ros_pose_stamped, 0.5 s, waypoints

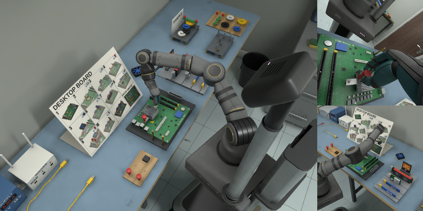R 464 98 101, -1 1 -100, -92 39 1, 14, tips 13 25 104, 20 51 106, 5 53 105. Base. Camera -167 651 1157, 45 -41 -79, -67 -74 0
pose: {position: {x: 0.4640, y: 0.0984, z: 0.1008}, orientation: {x: 0.554, y: -0.832, z: -0.006, w: 0.002}}
gripper: {position: 0.0136}
thumb: {thumb_x: 0.0125, thumb_y: 0.0254, thumb_z: 0.1041}
index: {index_x: 0.0200, index_y: 0.0505, index_z: 0.1056}
middle: {middle_x: 0.0050, middle_y: 0.0526, middle_z: 0.1055}
base: {forward: 0.0000, left: 0.0000, turn_left: 0.000}

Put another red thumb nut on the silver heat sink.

pose: {position: {x: 0.4734, y: 0.0865, z: 0.0883}, orientation: {x: 0.600, y: -0.800, z: 0.000, w: 0.002}}
gripper: {position: 0.0004}
thumb: {thumb_x: 0.0137, thumb_y: 0.0383, thumb_z: 0.1001}
index: {index_x: 0.0184, index_y: 0.0429, index_z: 0.1033}
middle: {middle_x: 0.0049, middle_y: 0.0459, middle_z: 0.1030}
base: {forward: 0.0001, left: 0.0001, turn_left: 0.000}
